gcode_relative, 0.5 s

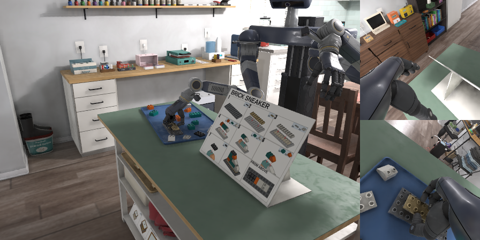R 582 -233 28, 1 -1 -100, 94 -35 1, 16, tips 18 25 107, 17 67 108, 7 45 63, -10 42 56, -22 41 51. L 441 369 315, 33 -17 -93, -56 -83 -5, 96, tips 15 12 123, 21 -106 124, 4 -106 125, -13 -107 122, -28 -104 102. Base. Camera 1365 814 569, -58 -73 -36, -79 62 -1

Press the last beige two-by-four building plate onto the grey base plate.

T1 G91 G1 X2.8 Y4.7 Z-4.5 A0.0 B0.4 C0.5 S0.4
T1 M100 (thumb) -1.2 0.8 -1.2
T1 M100 (ring) 0.1 0.8 -0.9
T1 M100 (little) -0.8 1.8 -0.6
T2 G91 G1 X-0.3 Y-0.2 Z0.2
